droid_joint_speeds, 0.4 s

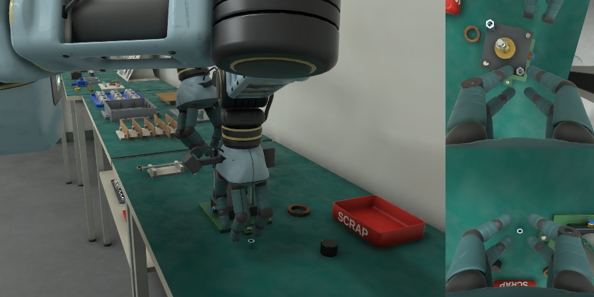R joints 99 48 -115 125 84 -72 -14, 370 -149 44, 0 0 -100, 0 100 0, 22, tips 18 -19 131, 19 19 131, -19 19 131, -19 -19 131. L joints 118 34 -121 124 -80 45 -85, 379 17 122, 8 -36 -93, -98 -21 0, 17, tips 19 16 130, 19 -16 130, -19 -14 130, -19 15 130. Torso joints 658. Base. Camera 120 -714 359, 35 89 -29, 93 -36 -1

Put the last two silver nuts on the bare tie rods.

[-0.06, -0.06, -0.12, -0.07, -0.10, 0.13, -0.02, 0.80, 0.000, 0.000, 0.000, 0.000, 0.000, 0.000, 0.000, 0.000, 0.000, 0.000, 0.000, 0.000, 0.26, -0.66, 0.06, 0.17, -0.61, 0.42, 3.11, 0.91, 0.000, -0.011, 0.002, 0.000, 0.011, 0.002, 0.000, 0.010, 0.002, 0.000, -0.010, 0.002, -0.002, 0.000, 0.000, 0.000]
